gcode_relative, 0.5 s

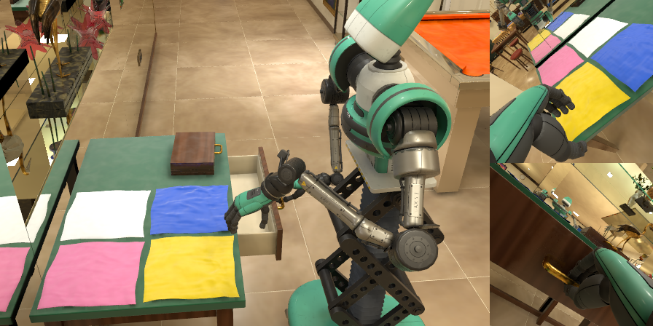R 253 -254 690, 69 0 -73, 73 1 69, 0, tips 15 44 122, 19 55 125, 4 53 124, -12 59 121, -28 60 109. L 421 208 961, -1 -8 -100, -99 15 0, 56, tips 15 -11 125, 21 -82 125, 4 -82 125, -12 -83 121, -28 -85 109. Base. Camera 530 1249 1806, -8 -84 -53, -100 9 0

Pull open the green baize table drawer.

T1 G91 G1 X-12.7 Y-0.7 Z0.2 A-0.1 B1.1 C0.1 S0.0
T1 M100 (thumb) -0.5 -1.0 1.1
T2 G91 G1 X0.0 Y0.0 Z0.0 A0.0 B0.0 C0.0 S56.2
